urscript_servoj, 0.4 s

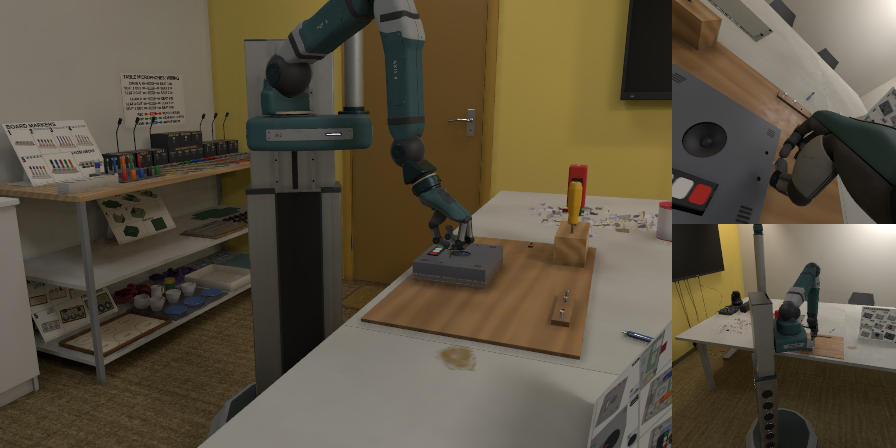R joints -47 52 124 -30 0, 361 344 83, -3 -4 -100, 68 73 -5, 0, tips 17 35 107, 19 54 108, 6 45 66. Torso joints 737. Base. Camera 1514 38 416, -97 5 -22, 5 100 -1
servoj([-0.8178, 0.9141, 2.1577, -0.5259, -0.0016])
rq_move(255)
set_thumb([0.017, 0.035, 0.107])
set_index([0.019, 0.054, 0.108])
set_middle([0.006, 0.045, 0.066])
set_torso([0.737])
set_base([0.000, 0.000, 0.0000])

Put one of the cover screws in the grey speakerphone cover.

servoj([-0.8233, 0.9391, 2.2001, -0.5862, -0.0019])
rq_move(254)
set_thumb([0.017, 0.038, 0.105])
set_index([0.020, 0.051, 0.106])
set_middle([0.006, 0.044, 0.067])
set_base([0.000, 0.000, -0.0003])
